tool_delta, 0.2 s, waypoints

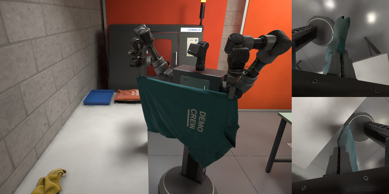R -47 377 1268, 5 100 7, 58 -8 81, 2. L 439 377 921, 5 100 6, -58 8 -81, 4. Base. Camera 934, 0 39 92, 100 -1 0

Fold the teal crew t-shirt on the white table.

R500498501501500499498 L500502501499500499501 B487501448
